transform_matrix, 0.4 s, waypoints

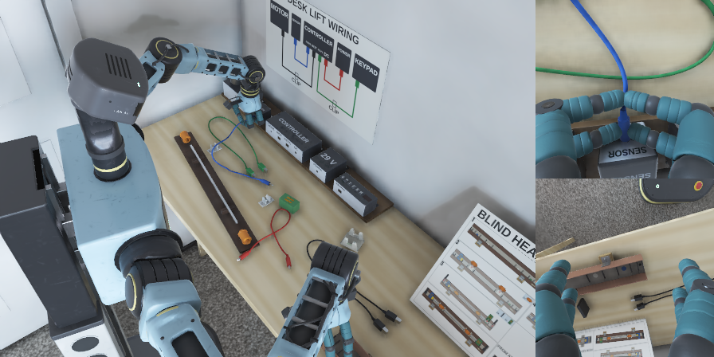R 352 -321 193, 0 0 -100, 0 100 0, 112, tips 19 -66 131, 19 66 131, -19 66 131, -19 -66 131. L 494 521 22, -7 10 -99, -19 98 11, 0, tips 19 6 108, 19 -6 109, -19 -10 107, -19 10 107. Base. Camera 64 -739 1142, 26 64 -72, 93 -37 0
right matrix: -1.000 0.000 0.001 0.352 0.000 1.000 0.000 -0.321 -0.001 0.000 -1.000 0.193; gripper: 0.112; thumb: 0.019 -0.066 0.131; index: 0.019 0.066 0.131; middle: -0.019 0.066 0.131; ring: -0.019 -0.066 0.131
left matrix: -0.978 -0.193 -0.073 0.494 -0.200 0.975 0.096 0.521 0.053 0.109 -0.993 0.022; gripper: 0.000; thumb: 0.019 0.006 0.108; index: 0.019 -0.006 0.109; middle: -0.019 -0.010 0.107; ring: -0.019 0.010 0.107
base: 0.000 0.000 0.000

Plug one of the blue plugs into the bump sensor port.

right matrix: -1.000 -0.001 -0.002 0.353 -0.001 1.000 0.001 -0.320 0.002 0.001 -1.000 0.193
left matrix: -0.978 -0.195 -0.069 0.496 -0.201 0.975 0.094 0.522 0.049 0.106 -0.993 0.023; gripper: 0.022; thumb: 0.019 0.019 0.109; index: 0.019 -0.019 0.109; middle: -0.019 -0.020 0.109; ring: -0.019 0.021 0.109
